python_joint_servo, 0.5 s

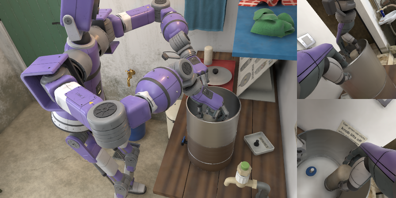R joints 114 39 -97 108 -121 77 -100, 531 -103 278, 0 0 -100, 100 -10 0, 44, tips 15 17 124, 25 74 125, 7 77 125, -10 42 56. L joints 106 51 -97 119 54 -28 37, 482 15 292, 26 -32 -91, -56 72 -42, 0, tips 15 -40 124, 23 -52 125, 6 -54 125, -10 -43 55. Torso joints 504. Base. Camera 538 -721 921, -26 70 -66, 96 25 -12
right.servo_j([1.985, 0.677, -1.701, 1.883, -2.113, 1.344, -1.748])
right.gripper.move(0.044)
right.move_thumb(0.015, 0.017, 0.124)
right.move_index(0.025, 0.074, 0.125)
right.move_middle(0.007, 0.077, 0.125)
right.move_ring(-0.010, 0.042, 0.056)
left.servo_j([1.851, 0.891, -1.689, 2.082, 0.950, -0.482, 0.653])
left.gripper.move(0.000)
left.move_thumb(0.015, -0.040, 0.124)
left.move_index(0.023, -0.052, 0.125)
left.move_middle(0.006, -0.054, 0.125)
left.move_ring(-0.010, -0.043, 0.055)
torso.move(0.504)
base.move(0.000, 0.000, 0.000)

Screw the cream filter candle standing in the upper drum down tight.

right.servo_j([1.984, 0.675, -1.702, 1.881, -2.113, 1.348, -1.744])
right.gripper.move(0.049)
right.move_thumb(0.014, 0.014, 0.124)
right.move_index(0.025, 0.078, 0.126)
right.move_middle(0.006, 0.079, 0.125)
right.move_ring(-0.010, 0.043, 0.056)
left.servo_j([1.849, 0.894, -1.686, 2.086, 0.945, -0.482, 0.658])
left.move_thumb(0.019, -0.057, 0.117)
left.move_index(0.021, -0.044, 0.121)
left.move_middle(0.005, -0.043, 0.119)
